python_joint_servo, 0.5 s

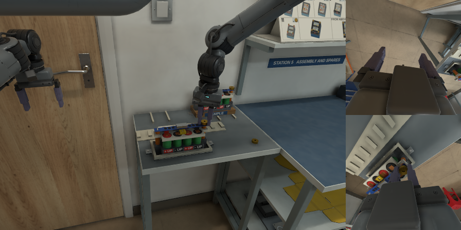R joints 42 78 -88 115 -50 -26 151, 263 -395 113, 0 0 -100, -56 -83 0, 23. L joints 1 -2 -13 106 -5 -107 18, 418 146 174, 0 0 -100, 0 -100 0, 94. Torso joints 583. Base. Camera -325 -77 507, 83 -27 -49, -30 -95 2
right.servo_j([0.727, 1.357, -1.541, 2.000, -0.868, -0.453, 2.634])
right.gripper.move(0.023)
left.servo_j([0.011, -0.027, -0.225, 1.849, -0.084, -1.867, 0.306])
left.gripper.move(0.094)
torso.move(0.583)
base.move(0.000, 0.000, 0.000)

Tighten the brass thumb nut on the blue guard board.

right.servo_j([0.729, 1.357, -1.542, 2.000, -0.868, -0.453, 2.523])
right.gripper.move(0.038)
